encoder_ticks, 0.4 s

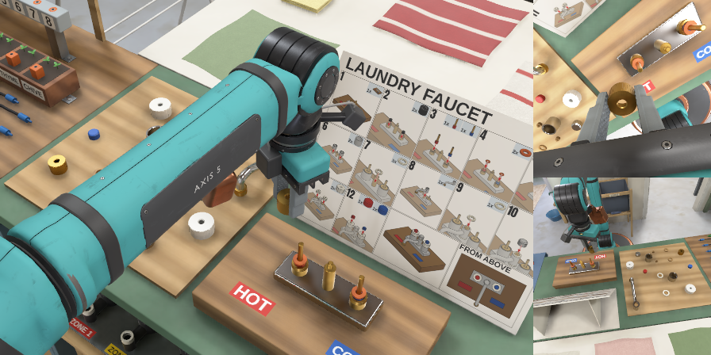R joints 9 -10 101 1 88 -158, 552 -74 198, 0 1 -100, -51 -86 -1, 31. Camera 4 -327 873, 61 32 -72, 47 -88 0
2148,1938,3200,2054,3051,248,31

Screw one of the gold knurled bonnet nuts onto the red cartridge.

2185,1933,3221,2048,3037,206,20
